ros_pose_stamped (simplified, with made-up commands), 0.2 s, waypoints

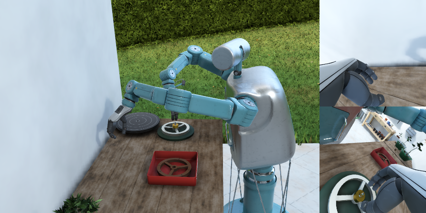R 456 -19 97, 0 -1 -100, -23 97 -1, 38, tips 15 20 124, 24 74 125, 6 73 125. L 675 253 128, 0 0 -100, -67 -75 0, 38, tips 15 -21 125, 24 -73 125, 6 -73 125. Base. Camera 208 1506 800, 19 -90 -38, -98 -18 -6
right_pose: {position: {x: 0.4558, y: -0.0191, z: 0.0973}, orientation: {x: 0.114, y: -0.993, z: 0.006, w: 0.001}}
right_gripper: {position: 0.0381}
right_thumb: {thumb_x: 0.0154, thumb_y: 0.0201, thumb_z: 0.1242}
right_index: {index_x: 0.0238, index_y: 0.0735, index_z: 0.1253}
right_middle: {middle_x: 0.0062, middle_y: 0.0729, middle_z: 0.1250}
left_pose: {position: {x: 0.6754, y: 0.2531, z: 0.1280}, orientation: {x: -0.934, y: 0.356, z: 0.000, w: 0.000}}
left_gripper: {position: 0.0377}
left_thumb: {thumb_x: 0.0151, thumb_y: -0.0207, thumb_z: 0.1246}
left_index: {index_x: 0.0238, index_y: -0.0735, index_z: 0.1251}
left_middle: {middle_x: 0.0064, middle_y: -0.0734, middle_z: 0.1254}
base: {forward: 0.0000, left: 0.0000, turn_left: 0.000}

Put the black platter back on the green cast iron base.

right_pose: {position: {x: 0.4751, y: -0.0343, z: 0.1089}, orientation: {x: 0.233, y: -0.972, z: 0.036, w: -0.009}}
right_gripper: {position: 0.0379}
right_thumb: {thumb_x: 0.0152, thumb_y: 0.0202, thumb_z: 0.1242}
right_index: {index_x: 0.0239, index_y: 0.0738, index_z: 0.1253}
right_middle: {middle_x: 0.0062, middle_y: 0.0736, middle_z: 0.1249}
left_pose: {position: {x: 0.6755, y: 0.2532, z: 0.1278}, orientation: {x: -0.934, y: 0.356, z: 0.000, w: 0.000}}
left_gripper: {position: 0.0380}
left_thumb: {thumb_x: 0.0149, thumb_y: -0.0204, thumb_z: 0.1247}
left_index: {index_x: 0.0238, index_y: -0.0728, index_z: 0.1253}
left_middle: {middle_x: 0.0063, middle_y: -0.0729, middle_z: 0.1254}
